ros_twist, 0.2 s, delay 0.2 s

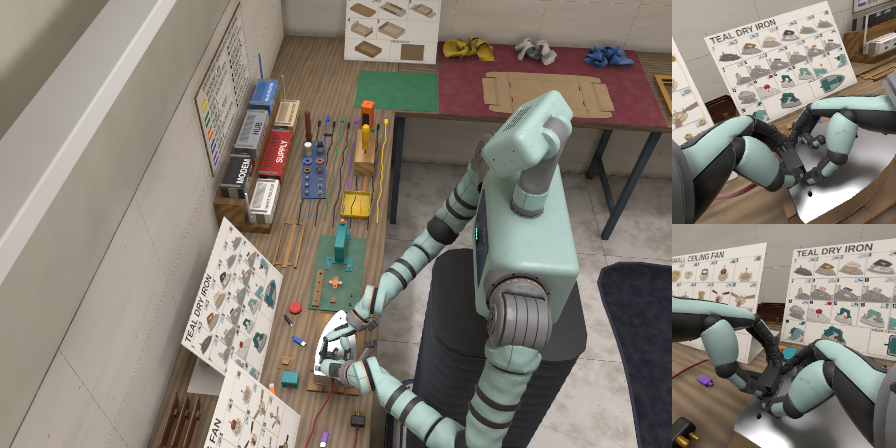R 394 112 77, -1 72 -69, 100 2 0, 24, tips 13 14 105, 13 64 105, 5 37 63. L 392 127 89, 0 -47 -88, -100 0 0, 25, tips 13 -20 104, 19 -58 105, 5 -58 105. Base. Camera 275 881 1487, 9 -67 -74, -99 -12 -1

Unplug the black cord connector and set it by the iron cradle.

right_twist: {linear: {x: 0.000, y: 0.000, z: 0.000}, angular: {x: 0.00, y: 0.00, z: 0.00}}
right_gripper: {position: 0.017}
right_thumb: {thumb_x: 0.000, thumb_y: 0.018, thumb_z: 0.000}
right_index: {index_x: 0.000, index_y: -0.024, index_z: 0.000}
right_middle: {middle_x: 0.000, middle_y: 0.000, middle_z: 0.000}
left_twist: {linear: {x: 0.000, y: 0.000, z: 0.000}, angular: {x: 0.00, y: 0.00, z: 0.00}}
left_gripper: {position: 0.010}
left_thumb: {thumb_x: 0.000, thumb_y: 0.000, thumb_z: 0.000}
left_index: {index_x: 0.000, index_y: 0.000, index_z: 0.000}
left_middle: {middle_x: 0.000, middle_y: 0.000, middle_z: 0.000}
cmd_vel: {linear: {x: 0.000, y: 0.000}, angular: {z: 0.00}}
